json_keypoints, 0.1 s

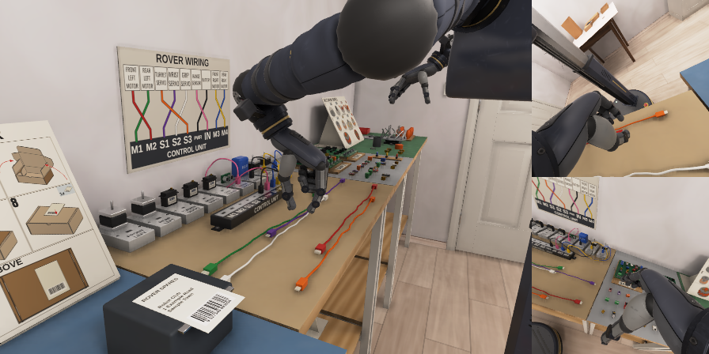R 466 -275 290, -13 31 -94, 92 39 0, 96, tips 15 -12 123, 21 106 124, 4 106 125, -13 107 122, -28 104 102. L 171 430 124, 3 2 -100, 75 66 3, 9, tips 15 -30 124, 15 -64 126, 6 -44 74, -10 -40 66, -22 -39 60. Base. Camera -299 825 335, 80 -54 -25, -55 -83 2
{"right": {"points": [481.7, -312.9, 402.3, 412.5, -297.9, 289.4, 519.2, -252.5, 289.7], "thumb": [15.0, -12.1, 123.1], "index": [21.1, 105.7, 124.2], "middle": [4.0, 106.3, 125.3], "ring": [-12.5, 106.7, 121.6], "little": [-28.1, 104.4, 102.2]}, "left": {"points": [167.7, 427.1, 243.7, 181.8, 439.2, 124.3, 159.8, 420.1, 123.3], "thumb": [14.6, -29.8, 124.1], "index": [15.1, -64.3, 125.6], "middle": [6.2, -43.6, 74.3], "ring": [-9.6, -40.4, 66.0], "little": [-21.6, -39.5, 59.5]}, "base": [0.0, 0.0, 0.000]}

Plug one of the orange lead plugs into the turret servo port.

{"right": {"points": [481.6, -313.3, 402.1, 412.5, -298.3, 289.2, 519.2, -252.9, 289.4]}, "left": {"points": [137.7, 441.3, 209.0, 143.6, 463.9, 90.3, 118.0, 448.8, 89.9], "thumb": [14.5, -29.7, 124.2], "index": [15.2, -64.1, 125.7], "middle": [5.8, -43.8, 73.9], "ring": [-9.6, -40.2, 65.6], "little": [-21.5, -39.5, 59.6]}, "base": [0.0, 0.1, 0.000]}
